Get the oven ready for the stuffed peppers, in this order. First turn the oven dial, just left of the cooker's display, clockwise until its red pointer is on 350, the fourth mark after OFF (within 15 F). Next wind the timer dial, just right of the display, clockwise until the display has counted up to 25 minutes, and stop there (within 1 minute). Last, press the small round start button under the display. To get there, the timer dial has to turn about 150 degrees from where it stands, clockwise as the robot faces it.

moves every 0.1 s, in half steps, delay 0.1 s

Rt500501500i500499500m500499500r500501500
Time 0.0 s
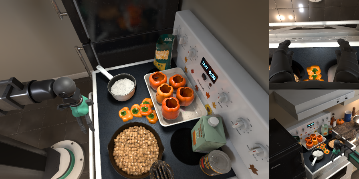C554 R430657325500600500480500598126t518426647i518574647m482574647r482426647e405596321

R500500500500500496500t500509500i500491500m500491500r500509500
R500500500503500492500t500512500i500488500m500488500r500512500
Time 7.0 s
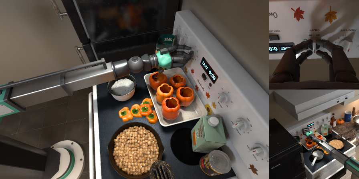C554 R552613377598500520480500598007t518490647i518513647m482513647r482488646e468613358

R500500500502500500500i500501500m500501500r500504500
R502500500512500503500t500503499i500498499m500498499r500501500
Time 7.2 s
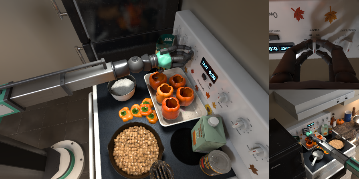C554 R552613377598500520480500598008t518489647i518513647m482513647r482489647e468613358

R502500500526500504500t500512495i500486494m500486494r500512494
R500500500547500510500t500519491i500475487m500474487r500522488
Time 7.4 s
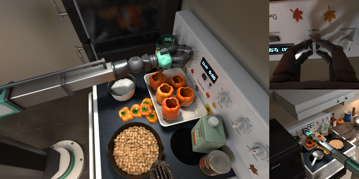C554 R552613377598500520480491598006t518489647i518511646m482514647r482491646e468613358

R500500500569500514500t500525487i500470483m500466481r500529483
R500500500589500517500i500472484r500525485
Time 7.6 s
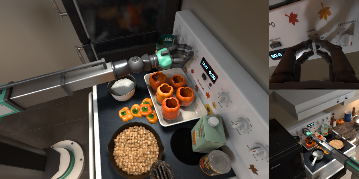C554 R553613377598500520481466592004t518490647i518510645m482513646r482493645e468613358

R500500500599500520500r500526485
R498500500603500521500
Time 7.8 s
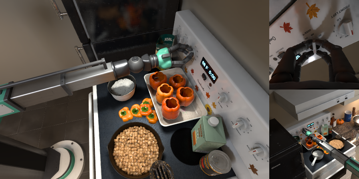C554 R553613377598500520485433573003t518490647i518510645m482512646r482492645e468613358

R498498500605500521500
R500498500605500521500
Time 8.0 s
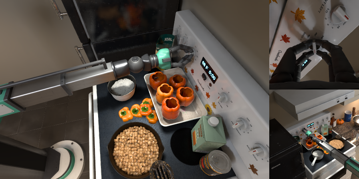C554 R553613377598500519492410542003t518490647i518510645m482512646r482492645e468613358

R500498500605500521500
R500498500605500521500
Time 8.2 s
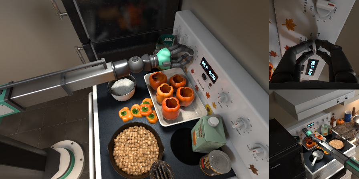C554 R553613377598500519497401514003t518490647i518510645m482512646r482492645e468613358

R500498500605500521500
R500498500605500521500
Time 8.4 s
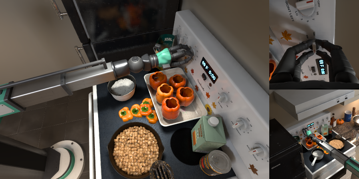C554 R553613377598500519507406466003t518490647i518509645m482512646r482492645e468613358

R500498498603500519500
R500498498595500518500
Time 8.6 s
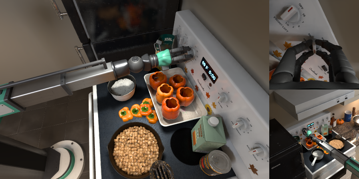C554 R553613377598500520513427433003t518490647i518509645m482512646r482492645e468613358

R500498498581500515500
R500498498557500511500
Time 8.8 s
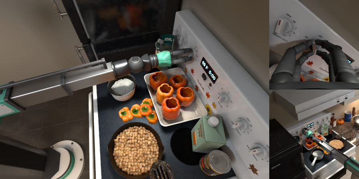C554 R553613377598500520517452414003t518490647i518509645m482512646r482492645e468613358

R500498498536500507500
R500498498518500503500
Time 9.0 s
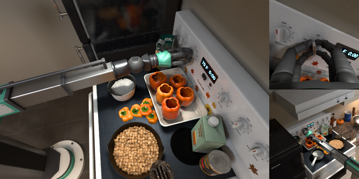C554 R553613377598500520519465408003t518490647i518509645m482512646r482492645e468613358

R500498498506500500500
hold
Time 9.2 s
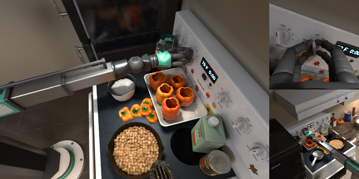C554 R553613377598500520519468407003t518490647i518509645m482512646r482492645e468613358

hold
R498498498t500518491i500479489m500475487r500520489
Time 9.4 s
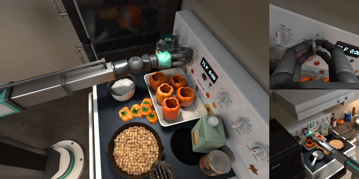C554 R553613377598500520519468407003t518490647i518509645m482512646r482492645e468613358

R496498498t500506498i500492497m500491497r500507497
R492500497t500499500i500501500m500501500r500499500
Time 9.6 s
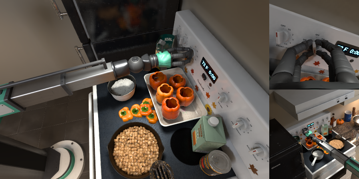C554 R552613377598500520519468407004t518489647i518510646m482512646r482491645e468613358

R488500497t500498500i500502500m500502500r500499500
R478498494t500497499i500503499m500503499r500498499
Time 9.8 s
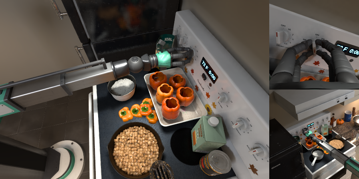C554 R552613377598500520519468407008t518487647i518511646m482514647r482489646e467613358

R468500493t500497499i500504499m500504499r500497499
R463500491498500500500t500492499i500508500m500508500r500491500
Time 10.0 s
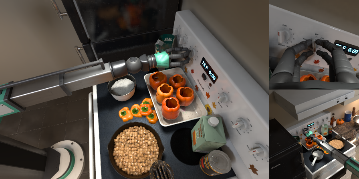C554 R548613376598500520519468407011t518486647i518513645m482515646r482489645e464613357

R463500489494500500500t500493500i500508501m500506500r500491501
R472500478480500496500r500493501
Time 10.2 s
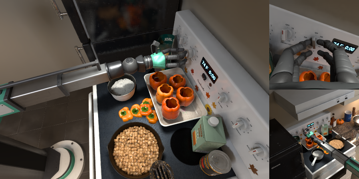C554 R545613375598500520519467408018t518482646i518516645m482518646r482485645e462613356

R485500467460500493500i500503501m500501500
R498500452435500487500
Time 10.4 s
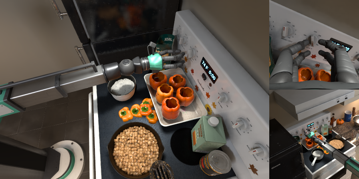C554 R542613371598500520517453414025t518479647i518520646m482521646r482480646e458613353

R507500440415500483500
R514500427405500482500
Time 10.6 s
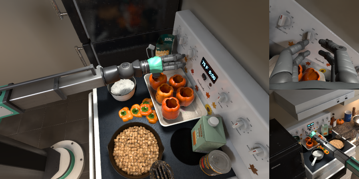C554 R543613365598500520513427433025t518479647i518521646m482521646r482480646e458613347

R517502419401500480500
R515502419407500482500
